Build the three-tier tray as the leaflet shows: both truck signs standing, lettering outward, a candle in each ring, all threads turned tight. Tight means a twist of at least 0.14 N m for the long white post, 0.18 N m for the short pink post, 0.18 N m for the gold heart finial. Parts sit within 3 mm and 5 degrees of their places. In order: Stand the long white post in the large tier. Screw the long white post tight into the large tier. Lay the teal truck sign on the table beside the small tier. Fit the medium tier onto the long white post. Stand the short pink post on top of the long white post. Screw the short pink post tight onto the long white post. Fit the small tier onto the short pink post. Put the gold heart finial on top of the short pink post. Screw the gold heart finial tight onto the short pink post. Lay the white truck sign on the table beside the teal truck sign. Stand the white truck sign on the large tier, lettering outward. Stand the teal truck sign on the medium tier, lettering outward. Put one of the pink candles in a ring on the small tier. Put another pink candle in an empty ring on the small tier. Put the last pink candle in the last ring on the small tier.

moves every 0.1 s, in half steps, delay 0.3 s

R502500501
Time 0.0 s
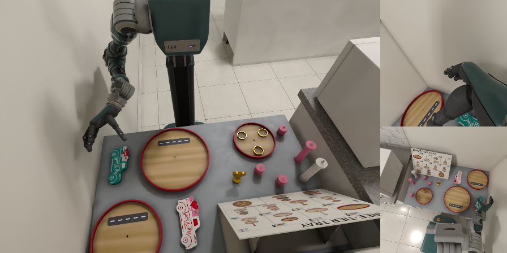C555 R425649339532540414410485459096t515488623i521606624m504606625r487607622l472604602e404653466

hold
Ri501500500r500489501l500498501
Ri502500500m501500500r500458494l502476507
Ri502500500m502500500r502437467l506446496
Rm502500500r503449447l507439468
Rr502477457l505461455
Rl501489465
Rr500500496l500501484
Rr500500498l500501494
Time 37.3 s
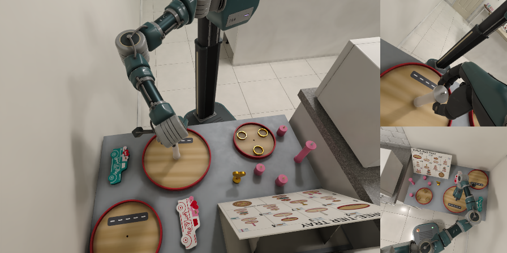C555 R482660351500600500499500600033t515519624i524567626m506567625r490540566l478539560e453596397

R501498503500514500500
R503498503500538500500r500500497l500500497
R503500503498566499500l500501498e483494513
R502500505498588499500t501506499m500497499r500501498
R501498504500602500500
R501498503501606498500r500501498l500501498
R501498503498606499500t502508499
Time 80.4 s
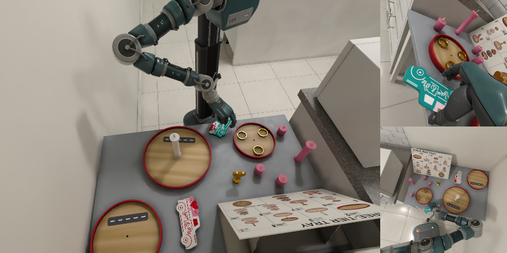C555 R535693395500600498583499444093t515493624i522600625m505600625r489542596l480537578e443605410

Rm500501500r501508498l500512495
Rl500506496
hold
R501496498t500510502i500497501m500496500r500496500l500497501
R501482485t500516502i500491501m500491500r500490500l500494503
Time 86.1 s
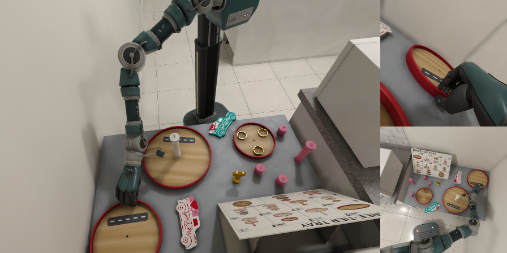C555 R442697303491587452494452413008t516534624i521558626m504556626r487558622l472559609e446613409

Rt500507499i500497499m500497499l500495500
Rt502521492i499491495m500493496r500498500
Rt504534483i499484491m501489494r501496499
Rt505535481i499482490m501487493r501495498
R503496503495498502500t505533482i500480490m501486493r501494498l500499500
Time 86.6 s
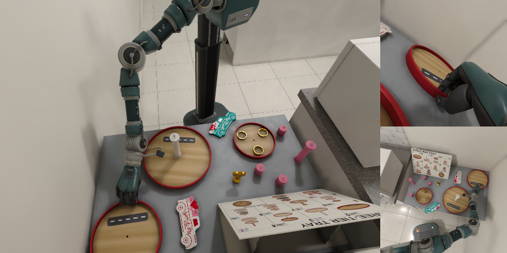C555 R442697303491588452494452413002t515536624i521552625m504554626r487559621l472551609e446613409

R503494503488494504500t505532483
R502492505480490508500
R502488507478488509500
R502474507480488508500
R502456505483492507500m497485491
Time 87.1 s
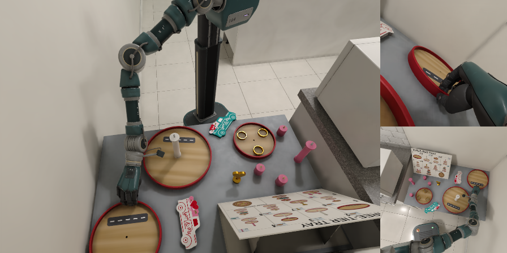C555 R442697303491584446500446416000t516539623i521553625m508554626r488558621l472550609e446615410

R501446504490496505500
R502446505t503531484i498476488m498485491
R501462503
hold
Rt502531484m502487492
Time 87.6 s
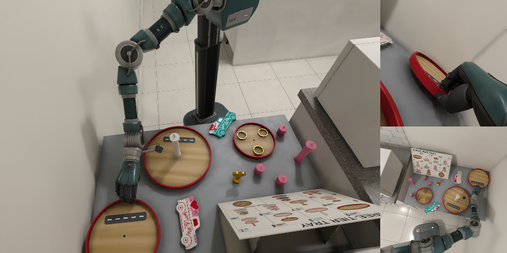C555 R442688303490578438508438422000t517539622i521555626m503553626r488557621l472550609e443609412

R503496503496500499500
R502494505
R502494505496500501500
R501494504t500530484m504487492
hold
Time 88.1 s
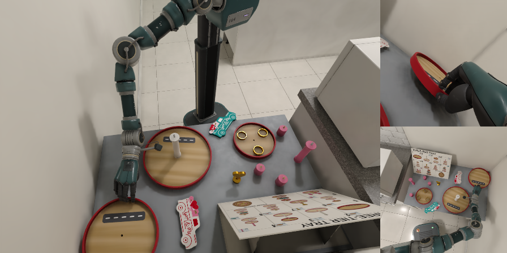C555 R442687303491578437507438422000t518539623i522555626m501553626r488556621l472550609e442608412

hold
hold
R501494503t499530484m504486491
hold
hold
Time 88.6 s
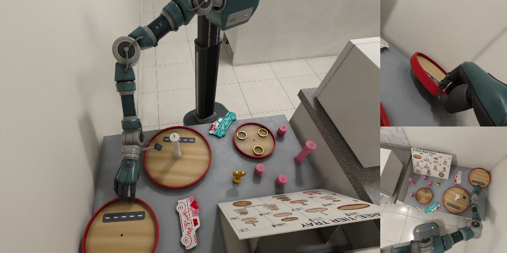C555 R442686303491577437508437422000t518539623i522555626m501553626r488556621l472550609e442608412

hold
R509490524
R514488545t498530485i497475487
R519486566497498501500
R524486572
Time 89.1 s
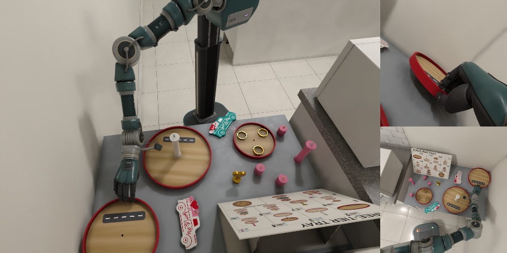C555 R442686304491577437508437422000t518539622i522555626m504553626r488557621l472550609e441607413

R525486574498496499500
R528486573498496499500
R533486571496494499500
R541484565
R551474547t497529485m502485491
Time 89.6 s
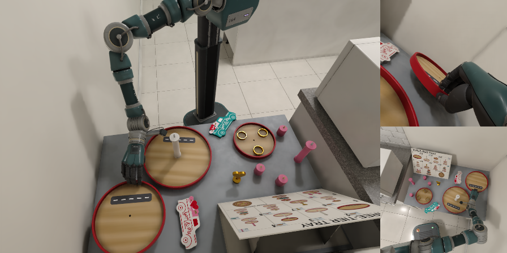C555 R448683322492577437509437423000t517539623i521555626m504553626r488556621l472550609e436594417

R562464530497504501500
R562456524497506501500
R555456525m504484490
R541462527498502499500
R531472526
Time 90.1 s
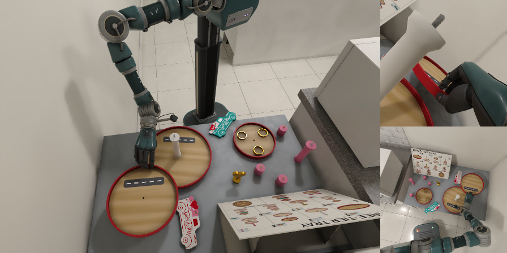C555 R461677333491577437509437423000t517539623i521555625m501553626r488556621l472550609e435587418

R517484517
Rt497529486m501485491
hold
hold
R501496503
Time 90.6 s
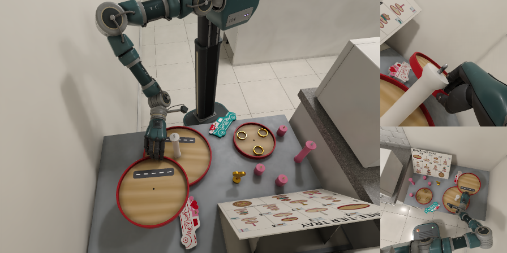C555 R468671337491577437508437422000t517539623i521555625m504553626r488557621l472550609e434582419

hold
R501492503
R501484503e496494505
R501472503e496480505
R501460503e500468500
R501452503e500458500
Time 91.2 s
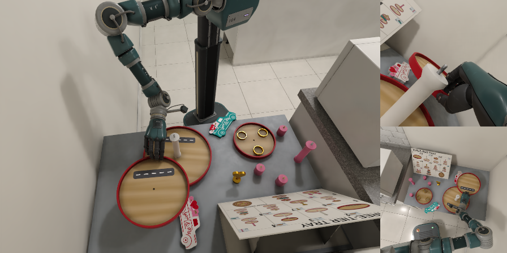C555 R468670337491577437508438422000t516538623i521554625m505553626r488557621l472550609e434582419

R501448503e499456502
R501450503e499458502
R501462504e497466501
R501460503e501466498
R502454501e501460498
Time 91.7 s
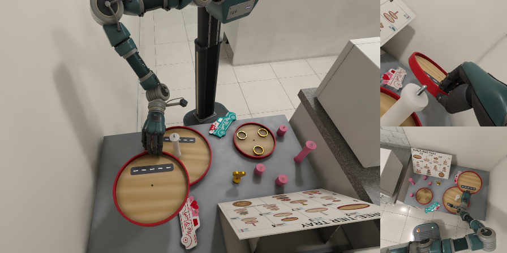C555 R468659337491577437508437422000t516538623i521554625m505553626r488557621l472550609e434571420

R501456503e501460498
R502456505e500462500
R501460504e500466500
R501464503e497470501
R501460503e501466498
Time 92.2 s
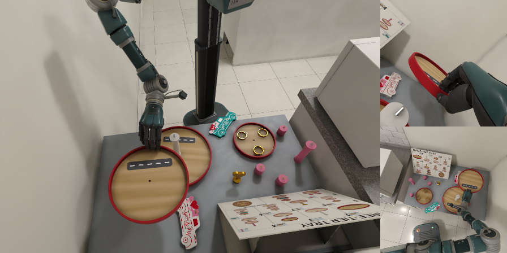C555 R468647337491577437508437422000t516538623i521554625m505553626r488557621l472550609e434560420

R501454503e501460498
R501456504e500460500
R503462503e497466501
R501460503e501466498
R501454503e501460498
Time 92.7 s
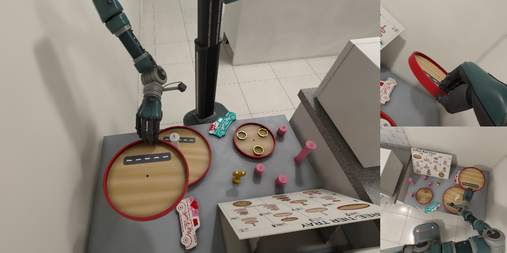C555 R468638337491577437508437422000t516538623i521554625m505553626r488557621l472550609e434550420

R501458504e501462498
R501466504e501470496
R501480503t498528487m500484490
hold
hold
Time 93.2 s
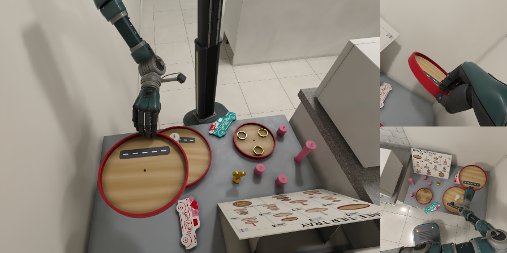C555 R468629337491577437508437422000t516538623i521554625m505553626r488557621l472550609e434541419

hold
Rt498529486m499485491
hold
R506498515497502501500
R517502536496506499500
